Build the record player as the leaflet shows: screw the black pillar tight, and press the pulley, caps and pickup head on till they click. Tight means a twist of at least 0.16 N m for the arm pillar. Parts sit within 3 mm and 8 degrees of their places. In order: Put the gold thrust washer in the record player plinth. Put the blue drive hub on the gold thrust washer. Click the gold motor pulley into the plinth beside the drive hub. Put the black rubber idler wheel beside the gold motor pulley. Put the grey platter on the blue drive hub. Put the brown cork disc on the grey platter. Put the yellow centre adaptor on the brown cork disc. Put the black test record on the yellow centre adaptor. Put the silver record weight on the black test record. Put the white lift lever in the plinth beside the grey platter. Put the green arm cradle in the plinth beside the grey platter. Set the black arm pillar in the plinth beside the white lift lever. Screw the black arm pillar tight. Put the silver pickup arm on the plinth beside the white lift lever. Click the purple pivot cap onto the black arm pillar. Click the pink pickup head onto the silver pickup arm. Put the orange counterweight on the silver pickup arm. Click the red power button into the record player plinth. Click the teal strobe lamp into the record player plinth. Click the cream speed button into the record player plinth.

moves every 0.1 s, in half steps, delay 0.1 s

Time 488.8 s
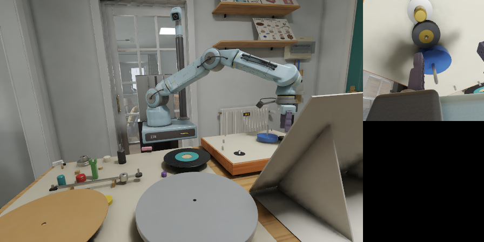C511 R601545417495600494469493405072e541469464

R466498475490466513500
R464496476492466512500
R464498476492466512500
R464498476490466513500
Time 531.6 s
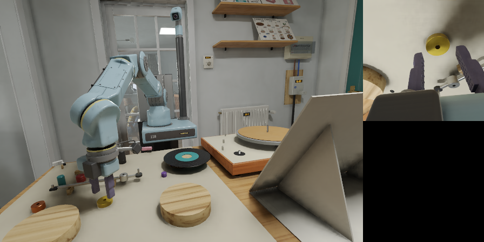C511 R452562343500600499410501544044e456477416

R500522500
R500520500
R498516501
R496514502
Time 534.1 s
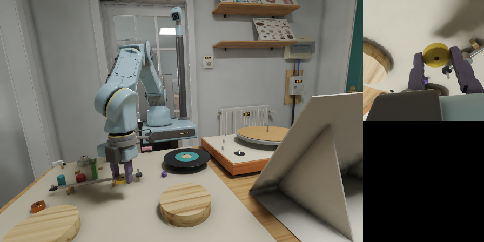C511 R467556352500600499410501544036e463464422

R593484548
R592482550
R592482550
R592484549
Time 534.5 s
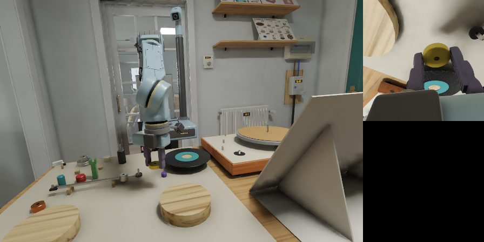C511 R487552363501600499410501544036e475455428

R592484549
R592484550
R592484549
R593484548
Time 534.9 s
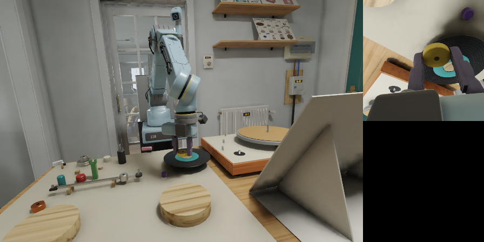C511 R507549373501600499410501544036e487449435

R594482550
R592484550
R592484549
R593484548
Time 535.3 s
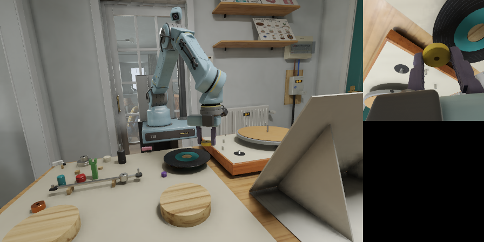C511 R528545384501600499410501544036e498446442

R590484549e542496528
R592484550e542498528
R594484550
R594484550
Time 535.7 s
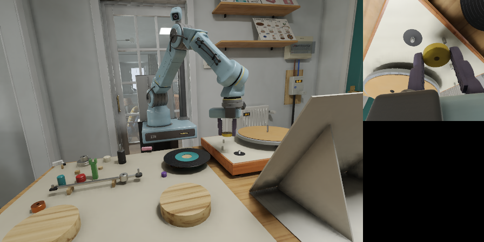C511 R548542395501600499410501544036e508446449

R592484550
R590484549
R592484549
R593486548
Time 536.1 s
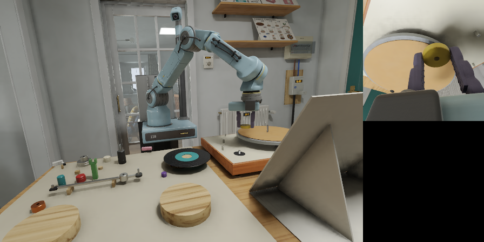C511 R566538404501600499410501544036e515447454

R592486549
R592486549
R584488545
R559502532
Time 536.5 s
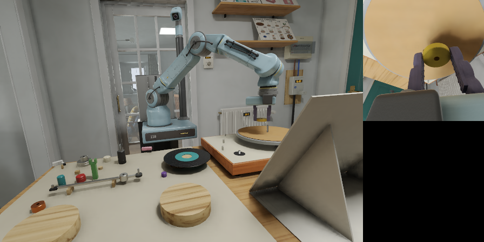C511 R588535416501600499410501544036e528453462

R533514517
R513514505
hold
hold
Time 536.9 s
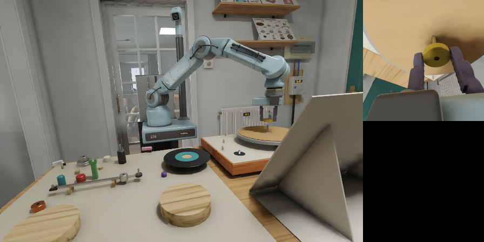C511 R592537418501600499410502544036e531455463

hold
R500510500501500502500
R500520500502500504500
R499524498502500504500
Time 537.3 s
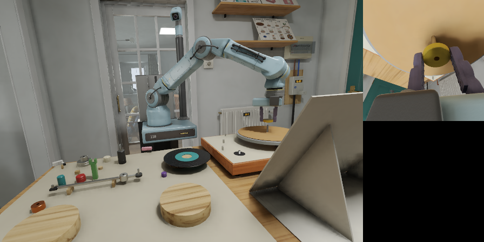C511 R592539418500600500410500544036e532457462

R499522498
R500522500
R498524501
R500528500
